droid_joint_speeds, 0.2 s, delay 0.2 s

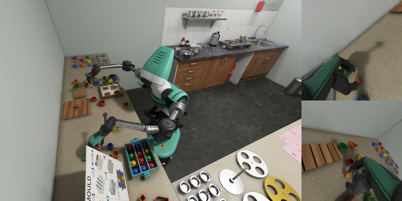R joints 119 85 -88 96 56 -92 73, 536 -562 66, -2 0 -100, 40 -92 -1, 29, tips 15 25 125, 24 69 126, 6 69 126, -10 41 66, -22 39 59. L joints 115 36 -89 76 74 -63 33, 724 140 48, -1 0 -100, -98 20 1, 30, tips 15 -24 124, 24 -69 125, 6 -69 125, -10 -40 66, -22 -39 60. Torso joints 96. Base. Camera 773 707 854, -48 -60 -64, -81 58 7

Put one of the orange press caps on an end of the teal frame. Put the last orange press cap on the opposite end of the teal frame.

[0.26, -0.01, -0.34, -0.05, 0.00, 0.05, 0.07, 0.69, 0.000, 0.000, 0.000, 0.000, 0.000, 0.000, 0.000, 0.000, 0.000, 0.000, 0.000, 0.000, 0.000, 0.000, 0.000, 0.03, 0.00, 0.01, 0.01, 0.00, -0.02, 0.00, 0.69, 0.000, 0.000, 0.000, 0.000, 0.000, 0.000, 0.000, 0.000, 0.000, 0.000, 0.000, 0.000, 0.000, 0.000, 0.000, -0.008, 0.000, 0.000, 0.00]
